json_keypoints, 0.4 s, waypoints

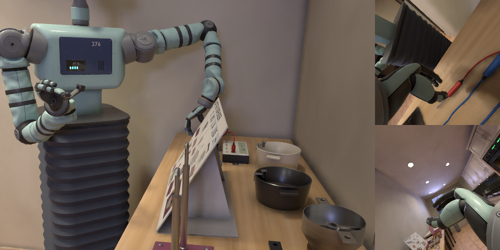R 492 -176 316, 97 21 14, 11 -85 52, 26, tips 13 20 104, 18 59 106, 4 59 105. L 207 405 81, 29 6 -96, 57 79 22, 23, tips 12 -22 105, 17 -57 106, 3 -57 105. Base. Camera 1355 -340 438, -83 51 -23, 51 86 4
{"right": {"points": [376.3, -201.9, 299.9, 489.8, -156.8, 304.2, 495.0, -195.9, 328.2], "thumb": [12.7, 20.0, 104.4], "index": [18.2, 58.6, 105.7], "middle": [3.6, 58.8, 104.9]}, "left": {"points": [172.0, 398.6, 195.4, 218.8, 422.2, 85.3, 194.6, 388.4, 76.0], "thumb": [12.5, -21.7, 104.6], "index": [17.4, -57.0, 105.7], "middle": [3.5, -56.7, 105.1]}, "base": [0.0, 0.0, 0.000]}

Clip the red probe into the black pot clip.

{"right": {"points": [376.4, -202.0, 299.8, 489.9, -156.8, 304.1, 495.2, -196.1, 328.2], "thumb": [12.6, 20.1, 104.4], "index": [18.2, 58.5, 105.7], "middle": [3.6, 58.7, 104.9]}, "left": {"points": [204.2, 415.9, 130.2, 224.9, 422.1, 10.3, 198.9, 388.2, 11.6], "thumb": [13.1, -21.9, 104.1], "index": [17.4, -57.1, 105.7], "middle": [3.5, -56.8, 105.1]}}
